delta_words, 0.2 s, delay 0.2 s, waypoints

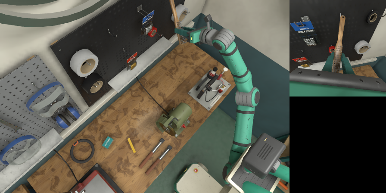R 218 785 745, -54 52 67, 83 19 52, 29. Camera 1474, 3 91 41, 100 -4 0

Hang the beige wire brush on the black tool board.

R left 18 down 22 away 13 tipaway 6 cw 1 tipleft 8 close 29
